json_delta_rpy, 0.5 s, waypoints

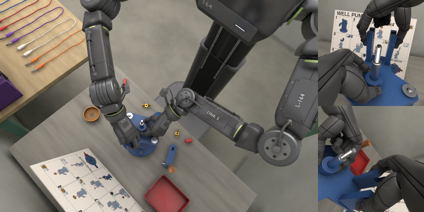R 519 -3 258, 21 0 -98, 0 100 0, 53, tips 12 7 105, 19 73 105, 5 73 105, -9 35 47, -18 34 43. L 445 -1 215, 34 -60 -72, -87 -49 0, 13, tips 12 -23 103, 13 -59 105, 5 -38 53, -8 -35 47, -18 -35 43. Base. Camera 616 144 962, -34 -20 -92, -68 73 9

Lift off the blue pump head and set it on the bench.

{"right": {"position": {"x": -0.4, "y": 0.2, "z": 20.7}, "rotation": {"roll": -0.1, "pitch": 0.0, "yaw": 0.0}, "grip": 0.48, "thumb": {"thumb_x": 4.2, "thumb_y": 49.0, "thumb_z": -17.0}, "index": {"index_x": -1.6, "index_y": -28.8, "index_z": -5.9}, "middle": {"middle_x": -0.2, "middle_y": -27.1, "middle_z": -8.0}, "ring": {"ring_x": -0.4, "ring_y": 0.3, "ring_z": -0.5}, "little": {"little_x": 0.2, "little_y": 0.3, "little_z": 0.2}}, "left": {"position": {"x": 0.5, "y": 0.4, "z": 20.6}, "rotation": {"roll": 0.0, "pitch": 0.0, "yaw": 0.2}, "grip": 0.00, "thumb": {"thumb_x": 6.7, "thumb_y": -41.2, "thumb_z": -25.2}, "index": {"index_x": 9.4, "index_y": 45.6, "index_z": -28.9}, "middle": {"middle_x": 0.0, "middle_y": 0.0, "middle_z": -0.1}, "ring": {"ring_x": -0.1, "ring_y": 0.7, "ring_z": 0.7}, "little": {"little_x": 0.3, "little_y": 0.0, "little_z": 0.0}}, "base": {"forward": 0.0, "left": -0.1, "turn_left": 0.0}}
